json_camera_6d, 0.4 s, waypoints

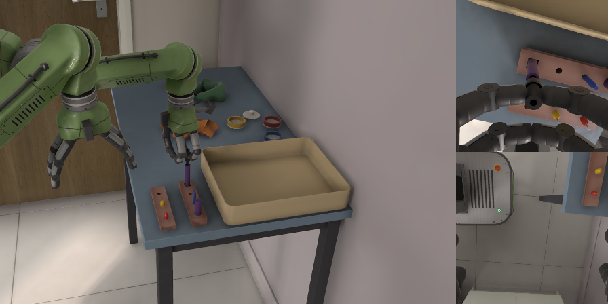R -263 28 982, -3 77 64, 92 -23 32, 126, tips 18 -74 147, 18 74 147, -18 74 147, -18 -74 147. L -117 15 1255, -5 85 53, 49 48 -73, 7, tips 18 12 130, 18 -11 130, -18 -6 130, -18 6 129. Base. Camera 789, 5 -85 -53
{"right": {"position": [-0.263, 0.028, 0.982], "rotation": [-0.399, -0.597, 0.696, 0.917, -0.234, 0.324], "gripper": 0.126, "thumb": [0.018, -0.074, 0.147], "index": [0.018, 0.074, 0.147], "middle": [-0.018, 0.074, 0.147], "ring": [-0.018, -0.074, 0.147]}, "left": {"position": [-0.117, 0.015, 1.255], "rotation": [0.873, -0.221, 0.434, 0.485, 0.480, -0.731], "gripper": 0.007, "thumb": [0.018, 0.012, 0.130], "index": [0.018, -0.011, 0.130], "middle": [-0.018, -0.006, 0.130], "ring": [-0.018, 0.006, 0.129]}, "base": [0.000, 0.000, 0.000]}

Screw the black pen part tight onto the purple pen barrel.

{"right": {"position": [-0.263, 0.028, 0.982], "rotation": [-0.399, -0.597, 0.696, 0.917, -0.235, 0.324], "gripper": 0.126, "thumb": [0.018, -0.074, 0.147], "index": [0.018, 0.074, 0.147], "middle": [-0.018, 0.074, 0.147], "ring": [-0.018, -0.074, 0.147]}, "left": {"position": [-0.117, 0.023, 1.261], "rotation": [0.873, -0.221, 0.434, 0.485, 0.480, -0.731], "gripper": 0.000, "thumb": [0.018, 0.007, 0.127], "index": [0.018, -0.002, 0.125], "middle": [-0.018, 0.002, 0.125], "ring": [-0.018, -0.002, 0.125]}, "base": [0.001, 0.001, 0.000]}
